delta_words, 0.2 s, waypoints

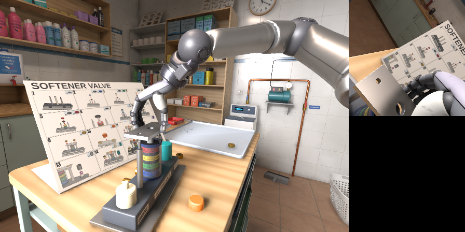R -56 104 390, 0 100 0, -96 0 29, 51, tips 13 6 105, 17 70 105, 3 70 105, -10 70 102. Base. Camera 271, 0 19 98, 100 -3 0

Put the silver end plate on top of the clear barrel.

R down 13 ccw 1 close 15t501514500i500492499m500496499r500499500
